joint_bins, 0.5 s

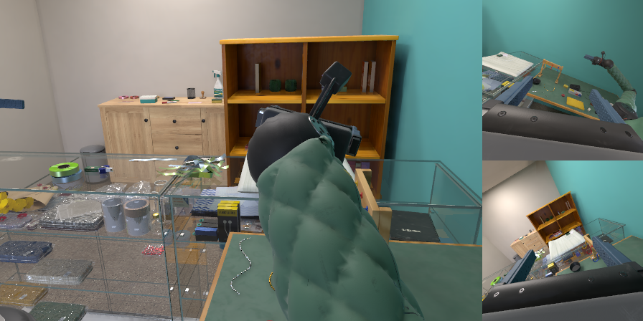R joints 88 129 -51 141 75 -34 -124, 411 -584 456, 99 -9 -7, -10 -97 -23, 110. L joints 56 22 -5 133 -84 76 16, 527 87 454, 14 -99 -7, -98 -15 13, 110. Torso joints 572. Camera -155 -591 591, 92 20 -33, 20 -98 -3

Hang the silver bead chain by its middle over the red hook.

116 122 129 130 128 122 127 223 128 128 128 128 128 128 128 255 128
